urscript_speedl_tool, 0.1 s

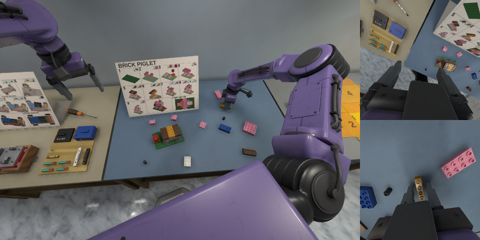R 279 669 533, 0 100 0, 20 0 98, 34. L -329 355 346, 0 100 0, 92 0 38, 94. Base. Camera 694, 0 84 54, 100 0 0

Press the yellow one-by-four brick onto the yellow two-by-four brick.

speedl(in_tool([0.000, 0.000, 0.000, 0.00, 0.00, 0.00]), a=5) # right
rq_move(162) # right
speedl(in_tool([0.000, 0.000, 0.000, 0.00, 0.00, 0.00]), a=5) # left
rq_move(0) # left
set_base([0.000, 0.000, 0.00])
